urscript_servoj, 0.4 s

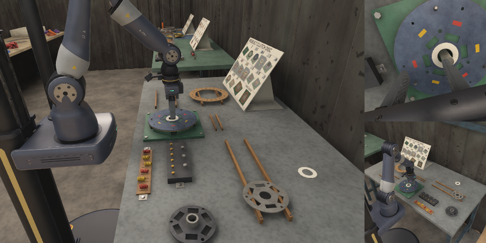R joints -13 27 108 0 45 11, 405 79 87, -1 0 -100, -3 100 0, 58. Torso joints 538. Base. Camera 386 -814 498, 6 89 -46, 100 -8 -3
servoj([-0.2212, 0.4748, 1.8865, 0.0060, 0.7861, 0.1873])
rq_move(121)
set_torso([0.538])
set_base([0.000, 0.000, 0.0000])

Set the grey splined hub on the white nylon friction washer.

servoj([0.0595, 0.4700, 1.8967, 0.0089, 0.7837, -0.1778])
rq_move(158)
set_base([0.000, 0.000, -0.0001])
